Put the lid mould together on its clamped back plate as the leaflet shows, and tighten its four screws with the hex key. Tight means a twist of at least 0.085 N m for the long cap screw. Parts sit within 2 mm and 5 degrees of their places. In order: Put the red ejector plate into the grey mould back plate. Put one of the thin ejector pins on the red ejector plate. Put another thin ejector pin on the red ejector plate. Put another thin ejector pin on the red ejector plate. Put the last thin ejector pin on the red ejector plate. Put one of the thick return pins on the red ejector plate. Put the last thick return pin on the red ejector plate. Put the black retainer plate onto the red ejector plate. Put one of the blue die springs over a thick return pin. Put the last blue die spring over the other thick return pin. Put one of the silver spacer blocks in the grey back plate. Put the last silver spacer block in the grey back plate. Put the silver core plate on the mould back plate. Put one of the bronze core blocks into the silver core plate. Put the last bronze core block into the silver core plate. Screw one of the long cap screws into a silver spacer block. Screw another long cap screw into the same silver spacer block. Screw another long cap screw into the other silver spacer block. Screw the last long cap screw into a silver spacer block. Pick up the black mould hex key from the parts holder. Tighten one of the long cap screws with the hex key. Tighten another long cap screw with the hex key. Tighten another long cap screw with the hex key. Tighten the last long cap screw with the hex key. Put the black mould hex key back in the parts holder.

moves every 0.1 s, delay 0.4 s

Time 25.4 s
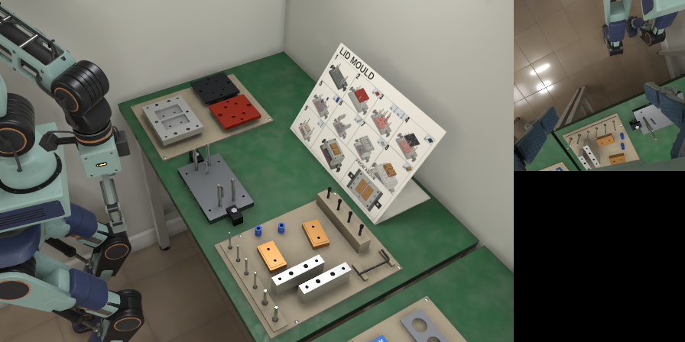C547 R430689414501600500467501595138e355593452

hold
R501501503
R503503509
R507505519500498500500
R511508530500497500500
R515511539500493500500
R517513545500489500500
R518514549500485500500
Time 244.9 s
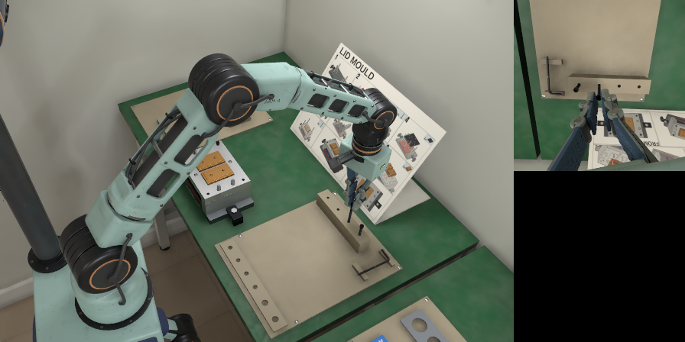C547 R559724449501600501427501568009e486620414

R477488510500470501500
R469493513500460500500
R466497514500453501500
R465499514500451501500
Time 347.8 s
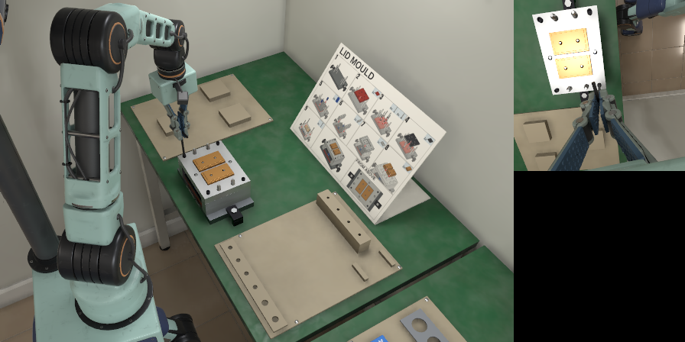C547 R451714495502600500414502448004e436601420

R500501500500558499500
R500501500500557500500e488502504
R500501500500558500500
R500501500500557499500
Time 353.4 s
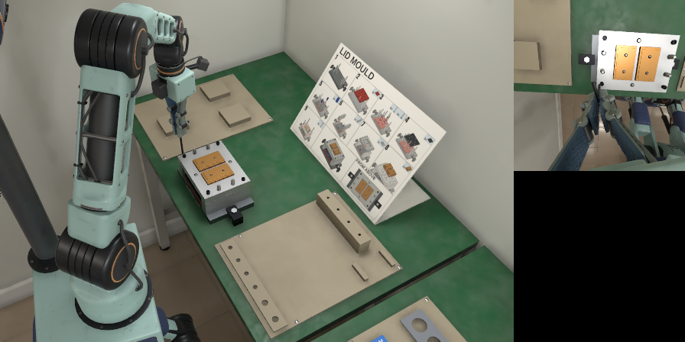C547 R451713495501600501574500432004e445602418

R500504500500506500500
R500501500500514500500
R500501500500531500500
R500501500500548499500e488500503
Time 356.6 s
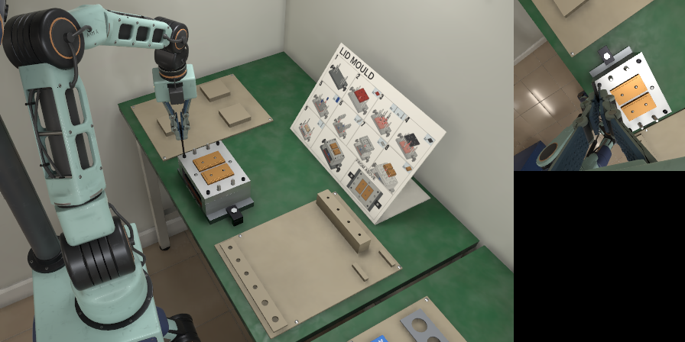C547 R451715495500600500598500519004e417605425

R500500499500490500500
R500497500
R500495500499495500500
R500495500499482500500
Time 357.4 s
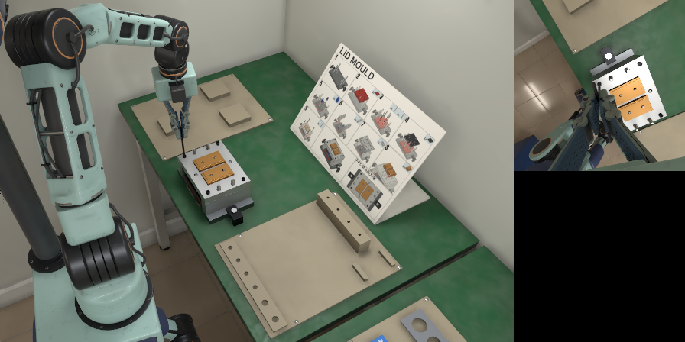C547 R452713495500600499595500532004e418605424

R500500499500443501500
R501500499500443501500
R501500499500443501500
R501500499499443501500e508499498
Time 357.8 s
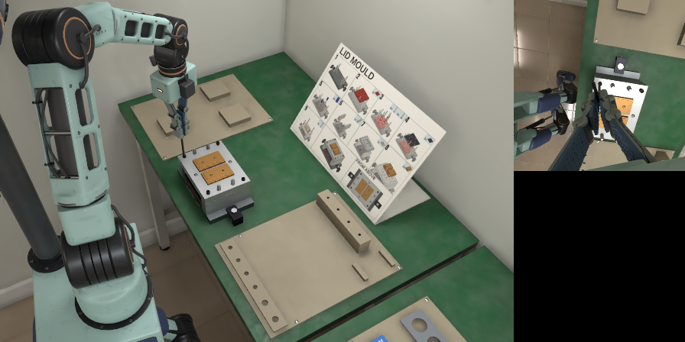C547 R451713494500600499549500587004e422603423

R501500500499443500500
R501500500500442500500
R503500500500443501500
R503500501500442501500
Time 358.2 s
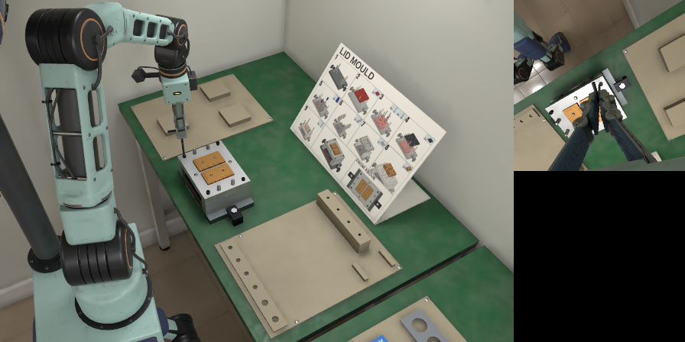C547 R452713494500600499466501594004e427602421

R502500503500443501500
R501500503500444501500e506501501
R501500503500443500500
R499500503500442500500
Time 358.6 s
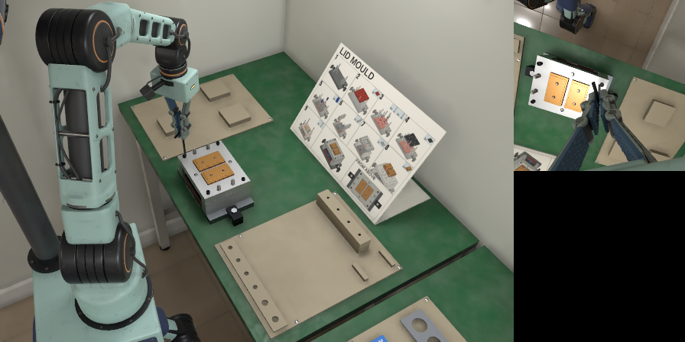C547 R453713494501600499406501533004e431601420

R499500503500443500500
R498500503499443501500
R497500503499442501500
R497500503500442501500
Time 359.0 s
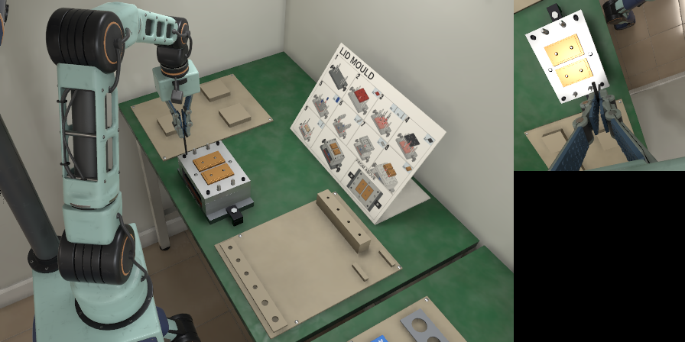C547 R453713495501600500413501450004e435601420

R496500501500442501500
R496500500500443501500e505499498
R496500499500446501500
R497500499500459500500
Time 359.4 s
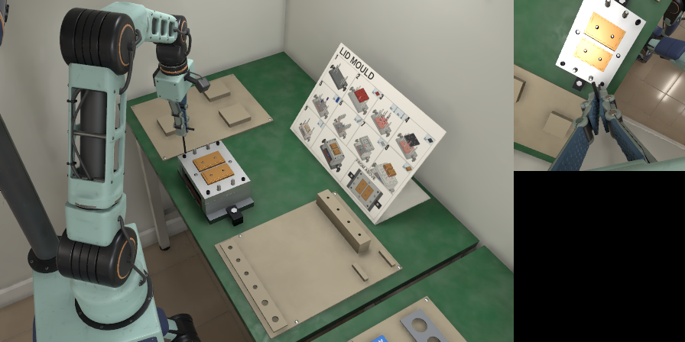C547 R452713497501600500482500402004e439602420

R499500499500474500500
R499500500500487500500
hold
hold
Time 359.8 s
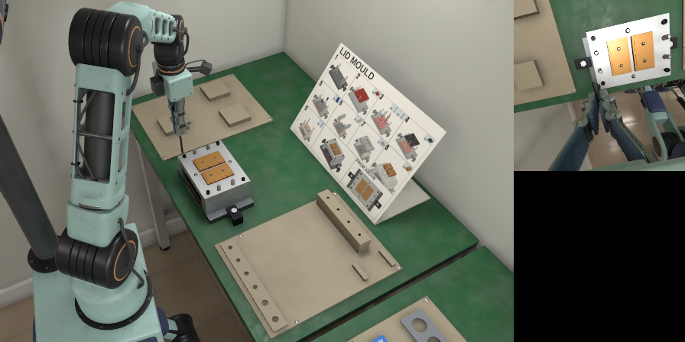C547 R450713497500600500560500420004e443602420

R503500496501498500500
R505501493501497500500
R504501494501498500500
R501502498
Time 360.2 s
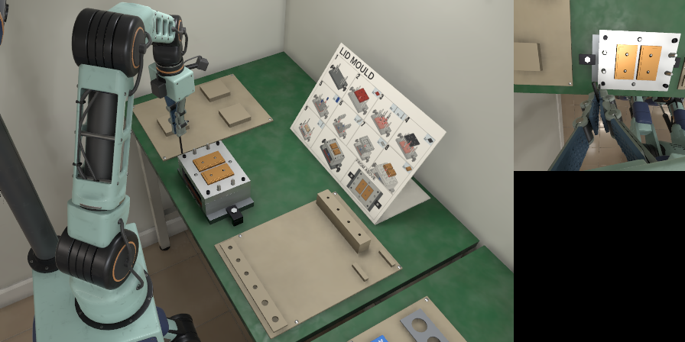C547 R450713496501600500573500432004e444602419

R499504500
R499505500499501500500
R500504500500505501500
R500502500500513501500
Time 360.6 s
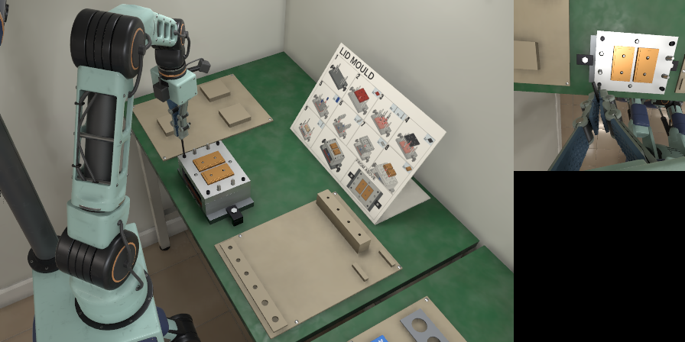C547 R452713494501600502575501434004e444601417

R500501500500531500500
R499501500500547499500
R499501500500554499500
R500501500500556500500
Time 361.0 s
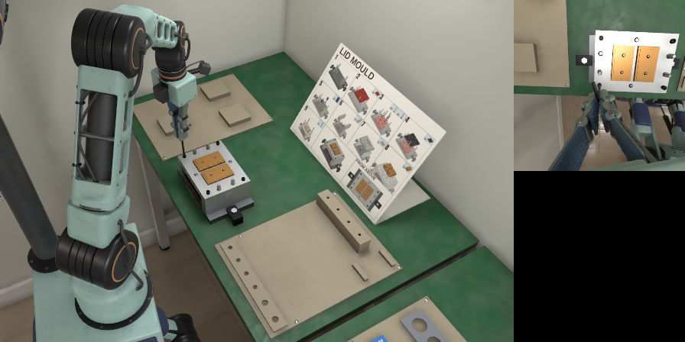C547 R452715494500600502571501430004e444601418

R500501500500555500500
R500501500500555500500e488501503
R500501500500555500500
R499501500500555500500
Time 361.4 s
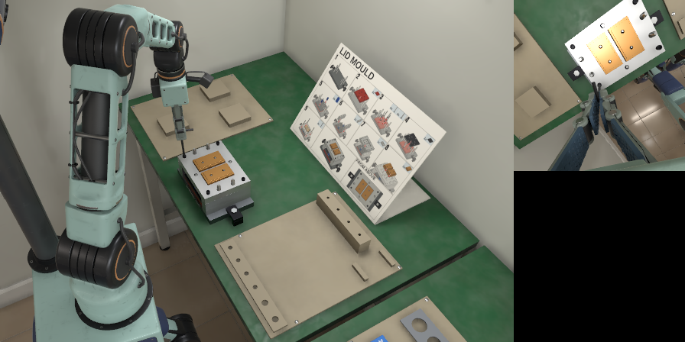C547 R451715495502600501509501400004e441601418

R499501500500555499500
R500501500500555499500
R500501500500555500500
R500501500500557500500
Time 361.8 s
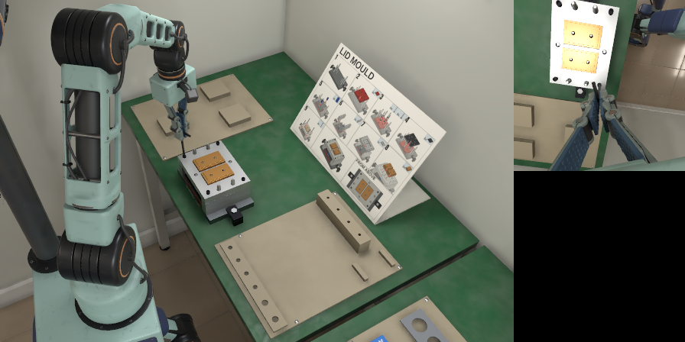C547 R451715495502600501432501426004e437601419

R500501500500556500500e489502505
R500501500500554500500
R500501500500555500500
R500501500500556500500
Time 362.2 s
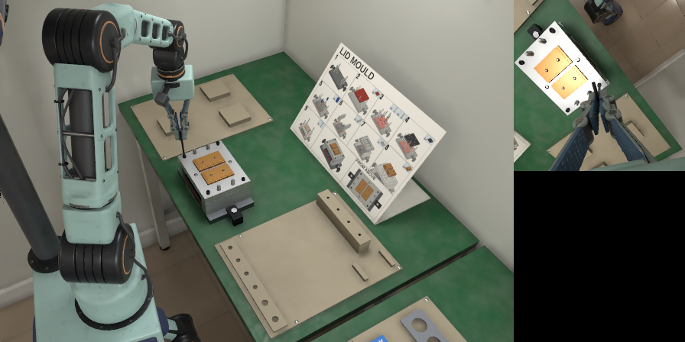C547 R451715495502600500400502502004e433602420

R500501499500555499500
R500501499500555499500
R500501500500555500500e487504505
R500501500499555500500
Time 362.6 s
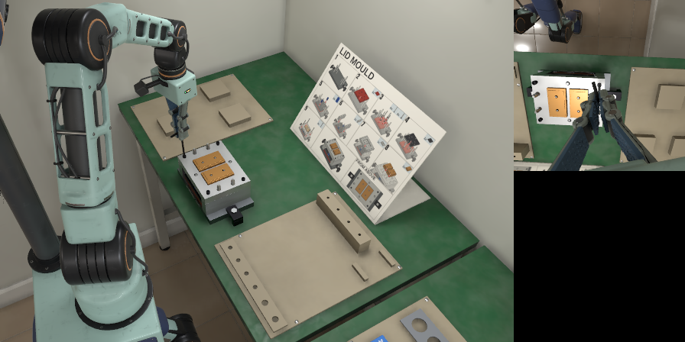C547 R451715495501600499434501575004e429602422

R500501500499555499500
R500501499500555499500
R500501499500555499500
R500501499499552500500
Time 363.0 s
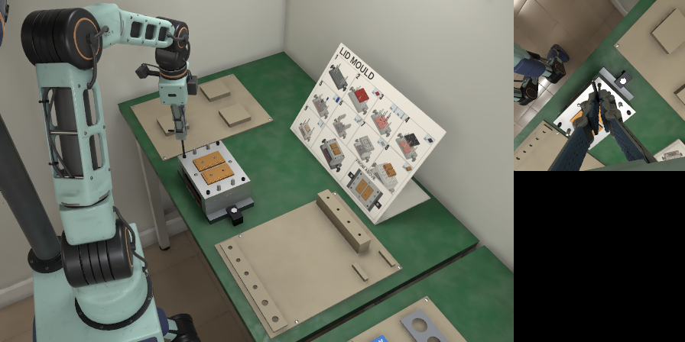C547 R452715495500600499512501599004e425603423

R500501499499533500500
R500501500499512500500
hold
hold
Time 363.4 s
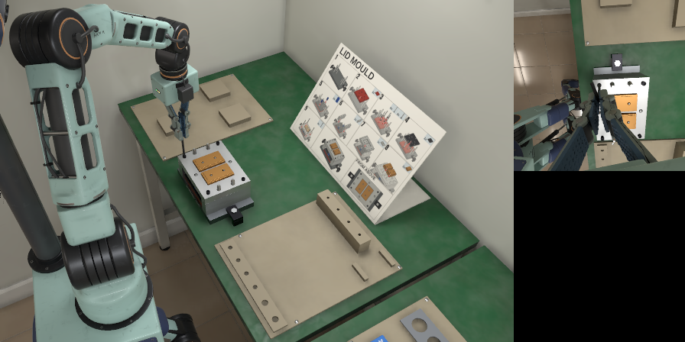C547 R452715495500600500581500559004e420604424

R499501500498481501500
R499500500498464501500e507500502
R500500500499473501500
R500500500500489501500
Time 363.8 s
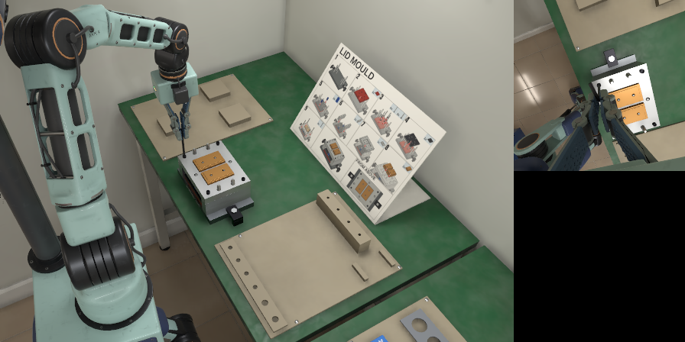C547 R452715495500600501590499543005e418605424

hold
hold
R500497500
R500494500500499500500
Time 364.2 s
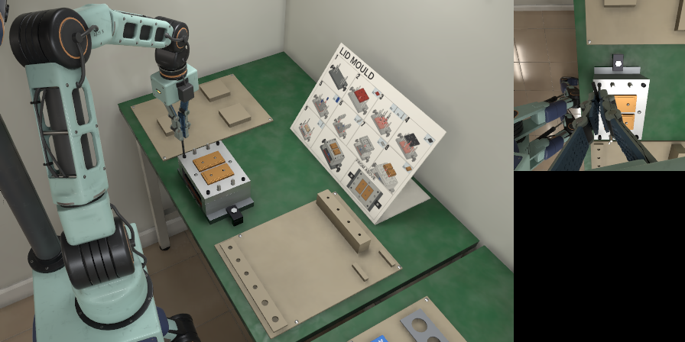C547 R452715495500600499570500571004e420605424

R500491500500493500500
R500490500500484500500
R502489501499468501500
R504489503499453501500
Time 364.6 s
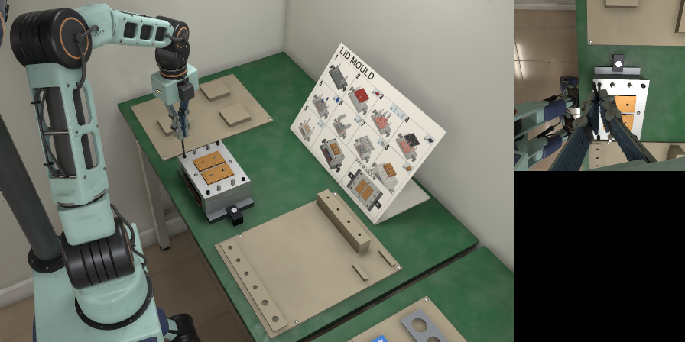C547 R452714495500600499570501572004e420604424

R507493505500446501500
R508497505500446501500
R509498506500446501500e509501504
R509499506500446501500
